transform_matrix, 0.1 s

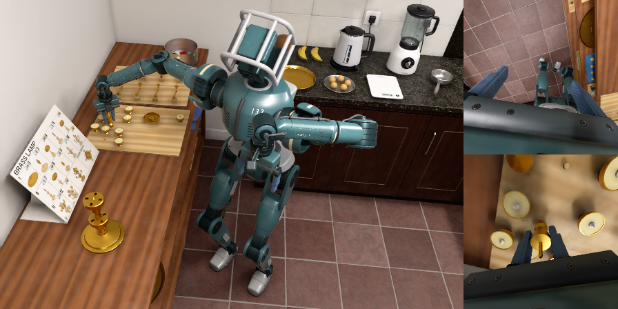R 146 -744 53, 0 0 -100, -90 44 0, 29. L 381 228 443, 0 0 -100, 0 -100 0, 110. Base. Camera 1208 657 1407, -62 -39 -68, -57 82 4
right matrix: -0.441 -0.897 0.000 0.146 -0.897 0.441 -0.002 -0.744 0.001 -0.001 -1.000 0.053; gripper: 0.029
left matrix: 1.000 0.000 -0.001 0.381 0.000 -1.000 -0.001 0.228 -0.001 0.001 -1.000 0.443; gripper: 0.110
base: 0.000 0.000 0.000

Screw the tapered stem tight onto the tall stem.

right matrix: -0.425 -0.905 0.001 0.149 -0.905 0.425 -0.002 -0.741 0.001 -0.001 -1.000 0.081; gripper: 0.001
left matrix: 1.000 0.000 -0.001 0.382 0.000 -1.000 -0.001 0.228 -0.001 0.001 -1.000 0.443
